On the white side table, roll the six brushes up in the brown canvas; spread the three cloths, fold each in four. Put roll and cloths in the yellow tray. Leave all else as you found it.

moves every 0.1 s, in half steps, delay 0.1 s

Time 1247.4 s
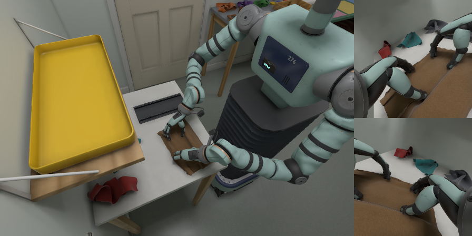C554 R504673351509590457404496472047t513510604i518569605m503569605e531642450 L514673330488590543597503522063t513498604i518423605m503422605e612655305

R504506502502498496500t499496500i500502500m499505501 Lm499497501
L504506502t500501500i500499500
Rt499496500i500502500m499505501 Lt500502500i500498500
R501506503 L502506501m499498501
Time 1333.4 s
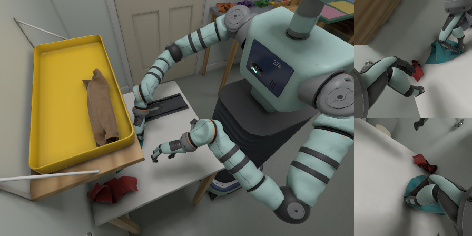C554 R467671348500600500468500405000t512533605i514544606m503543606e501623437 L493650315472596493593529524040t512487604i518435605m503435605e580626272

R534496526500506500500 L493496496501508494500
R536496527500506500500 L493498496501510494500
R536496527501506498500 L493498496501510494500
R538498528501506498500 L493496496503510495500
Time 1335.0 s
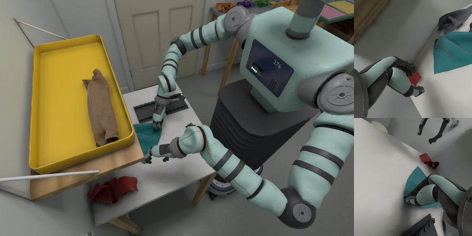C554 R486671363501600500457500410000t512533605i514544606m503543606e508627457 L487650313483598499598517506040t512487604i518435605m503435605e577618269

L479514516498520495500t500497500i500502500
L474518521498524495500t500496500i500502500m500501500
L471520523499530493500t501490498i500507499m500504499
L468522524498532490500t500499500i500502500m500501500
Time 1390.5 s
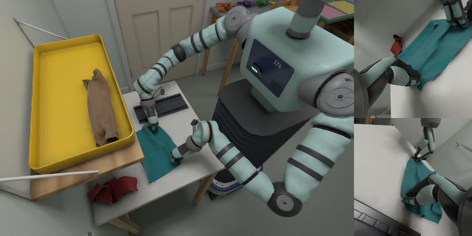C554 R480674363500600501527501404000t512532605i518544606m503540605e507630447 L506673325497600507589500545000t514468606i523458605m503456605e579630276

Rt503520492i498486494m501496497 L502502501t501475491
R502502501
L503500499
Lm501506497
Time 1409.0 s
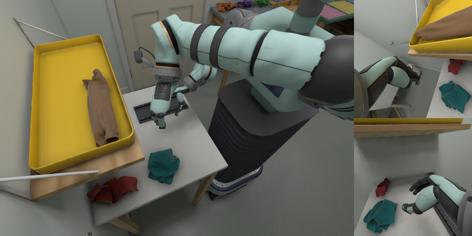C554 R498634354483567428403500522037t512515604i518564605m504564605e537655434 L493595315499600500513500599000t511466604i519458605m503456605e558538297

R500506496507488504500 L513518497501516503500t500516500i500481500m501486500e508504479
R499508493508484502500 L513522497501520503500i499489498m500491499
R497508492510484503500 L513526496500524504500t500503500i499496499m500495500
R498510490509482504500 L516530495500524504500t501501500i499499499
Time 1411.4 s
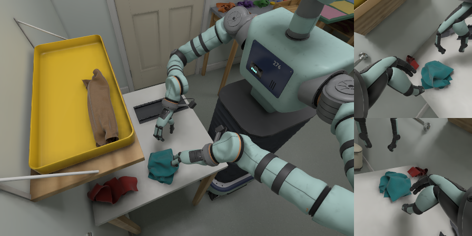C554 R495654340514597479429495429038t512514604i518565605m504565605e507632439 L511644308485598515598514511038t512486604i518435606m504435605e590578254

R499508493507486504500 L511522496501520503500
R500506496507488504500 L508518497501516503500
R500504496505490503500 L507514499501514503500
R501502498504492502500 L507512499501512503500
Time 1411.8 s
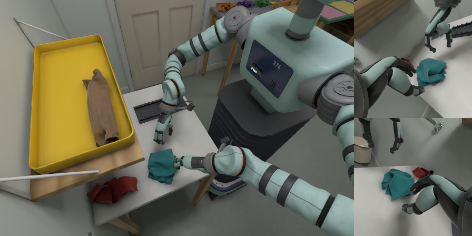C554 R494657339514598487438498422038t512514604i518565605m504565605e505630436 L513649307484597518599516496038t512486604i518435606m504435605e594581253

R501500498504494502500 L506506501
L504500502500502500500
hold
hold
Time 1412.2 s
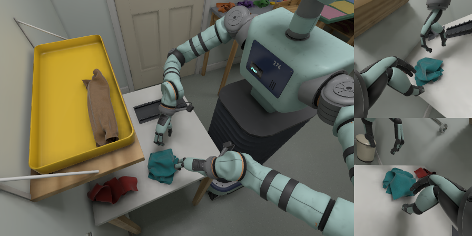C554 R494658338514599490442500419038t512514604i518565605m504565605e504629435 L514651306485597519598518490038t512486604i518435606m504435605e595581252

hold
hold
R501498503 L501498503
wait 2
R501498498502508501500i500499500m500499500 L501496503500502500500
R501500494502518501500t501504500i500498500 L504496502502504501500
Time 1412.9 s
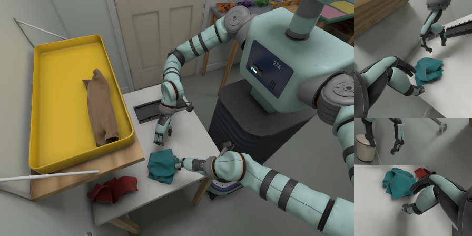C554 R494658338513599490441500419038t512514604i518565605m504565605e504629435 L514652306485597519598517490038t512486604i518435606m504435605e595581252

R500504491503524504500t500501500i500499500 L505496498502504501500
R499506488504528504500 L508496497503504499500
R500506487506532505500t500499500 L508498497504506500500
R499508484506534505500 L507498499504506500500
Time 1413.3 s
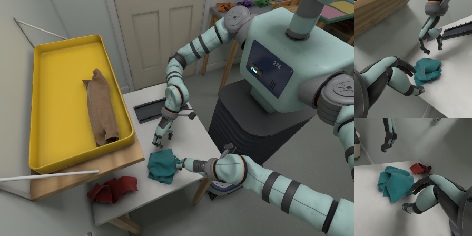C554 R493660336510599491426501433035t512516604i518563605m504564605e506631430 L515651306485597522598518487038t512486604i518435606m504435605e596580252

R499510484504534504500 L507496499503506499500
R500510487504532504500 L507496499503506499500
R499512488506530505500 L506498501503504499500
R501512489504526504500e515502465 L506496501503504499500
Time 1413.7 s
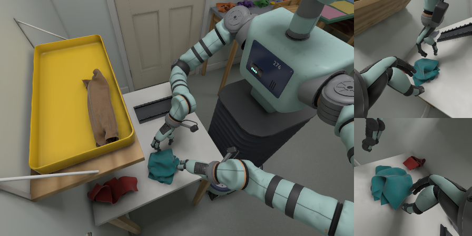C554 R493662332505600493412501453036t512515604i518564605m504564605e509634421 L516651305487596525597518483038t512486604i518435606m504435605e597579252

R502512492503518504500 L504496500503504499500
R502512496501510503500 L504498502
R500514500
R501514503500502500500
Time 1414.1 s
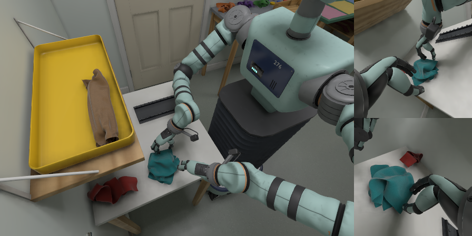C554 R492666330502600495407500464036t512515604i518564605m504564605e512635415 L517651305488596527597518482038t512486604i518435606m504435605e597577252

R501516503
R502518501
R501518503
R501516503
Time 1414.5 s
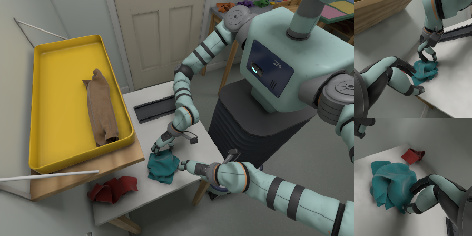C554 R492670330502600495406500465036t512515604i518564605m504564605e513636415 L517651305488596527597517482038t512486604i518435606m504435605e597577252

R501512503
R501508503
hold
hold
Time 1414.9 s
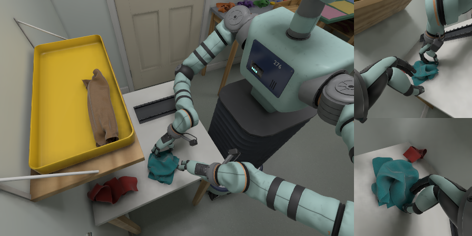C554 R492673330502600495406500465036t512515604i518564605m504564605e514636416 L517651305488596527597517482038t512486604i518435606m504435605e597577252

R501500503
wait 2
R501500503
R501502503i500501500m499501501
hold
Rt500502501i500498501m500498501
Rt500504500i500496500m500496500
Rt500505500i500495500m500495500
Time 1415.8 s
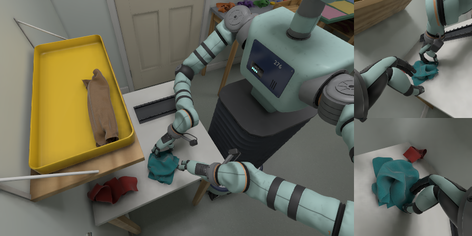C554 R492673330501600495406499465035t512516605i518563606m503563605e514636416 L517651305488596527597517482038t512486604i518435606m504435605e597577252

R501502503t500505500i500494500m500495500
Rt500504500i500495500m500496500
Rt500504500i500495500m500496501
R501500503t500504500i500494500m500496501
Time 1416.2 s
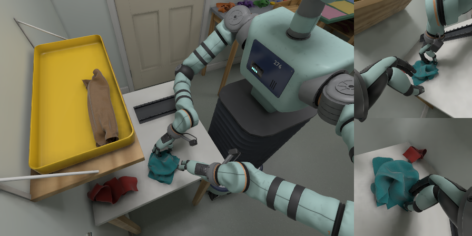C554 R492673330501600495406499465024t513520605i518557605m503557605e514636416 L517651305488596527597517482038t512486604i518435606m504435605e597577252

Rt500505500m500496500
Ri500494500m500495500
Rt500504500i500494500m500495500
Rt500505500i500494500
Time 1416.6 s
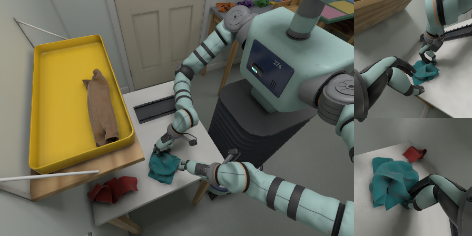C554 R492673330501600495406499465014t513525605i518552606m504552605e514636416 L517652305488596527597517482038t512486604i518435606m504435605e597577252

Rt500505500i500493500m500495500
Rt500505500i500493500m500495500
Rt500506500i500492499m500495500
Rt500507500i500491498m500495500
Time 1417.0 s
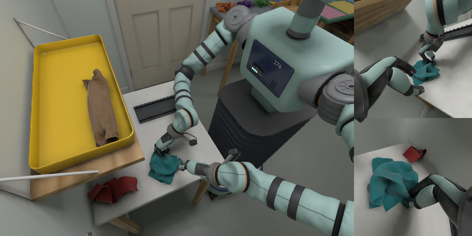C554 R492673330501600495406499465006t512528605i518546607m504547605e514636416 L517651305488596527597517482038t512486604i518435606m504435605e597577252

R504500502t501508499m500495500
Rt501504499m500495500
Rt501505498i499498499m500497499
Rt501514496i498493498m500497498
Rt502522493i498489496m500495497
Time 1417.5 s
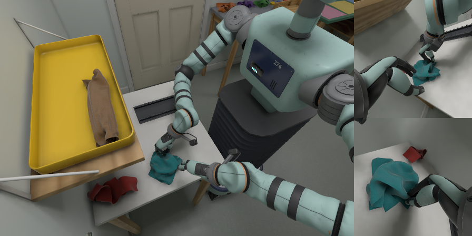C554 R492673330502600495406500465002t512529606i519542605m503543606e514636416 L517651305488596527597517482038t512486604i518435606m504435605e597577252

R501500503t503526490i498486494m500493496
hold
R499502502t503526490i497485493m501492496
hold
hold
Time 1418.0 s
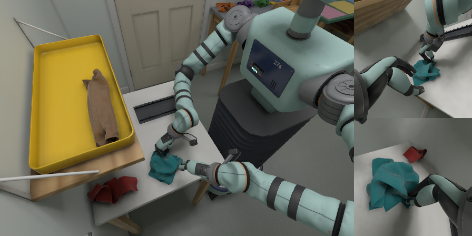C554 R492673330502600495406500465000t511530606i517542605m503544606e514636416 L517651305488596527597517482038t512486604i518435606m504435605e597577252

R498500504
R497500501
hold
hold
